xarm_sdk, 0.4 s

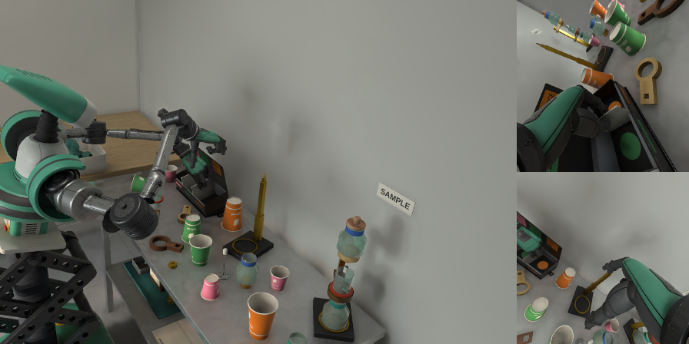R 513 -257 1122, 20 5 -98, 97 13 21, 96, tips 15 -12 123, 23 106 124, 6 106 125, -10 41 66, -21 39 60. L 662 32 838, 39 -8 -92, -1 100 -9, 1, tips 15 -37 124, 24 -52 126, 6 -54 125, -10 -43 56, -22 -42 51. Base. Camera -205 -1459 1795, 55 70 -45, 81 -57 10
right.set_servo_cartesian([513.1, -257.4, 1122.2, 167.9, -1.4, 97.7])
right.set_gripper_position(850)
right.move_thumb(15.0, -12.3, 123.0)
right.move_index(23.2, 105.5, 124.3)
right.move_middle(6.1, 106.3, 125.3)
right.move_ring(-9.7, 40.5, 66.3)
right.move_little(-21.1, 39.1, 59.8)
left.set_servo_cartesian([662.2, 31.5, 837.8, -174.6, 22.9, -177.2])
left.set_gripper_position(7)
left.move_thumb(15.0, -37.2, 124.2)
left.move_index(23.9, -52.5, 125.9)
left.move_middle(6.3, -53.7, 125.1)
left.move_ring(-10.5, -42.9, 56.2)
left.move_little(-22.1, -42.1, 50.8)
base.move(0.0, 0.0, 0.0)

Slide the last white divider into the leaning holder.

right.set_servo_cartesian([513.0, -257.2, 1122.3, 167.9, -1.4, 97.7])
right.move_thumb(14.9, -12.0, 123.1)
right.move_index(23.1, 105.6, 124.3)
right.move_middle(5.9, 106.3, 125.3)
right.move_ring(-9.8, 40.7, 66.2)
right.move_little(-20.6, 39.1, 59.2)
left.set_servo_cartesian([656.4, 31.7, 860.4, -174.5, 22.9, -177.2])
left.set_gripper_position(78)
left.move_thumb(14.9, -32.2, 124.4)
left.move_index(23.3, -59.4, 126.0)
left.move_middle(6.3, -59.3, 125.4)
left.move_ring(-10.6, -42.6, 57.2)
left.move_little(-21.5, -41.7, 51.0)
base.move(0.0, 0.1, 0.0)
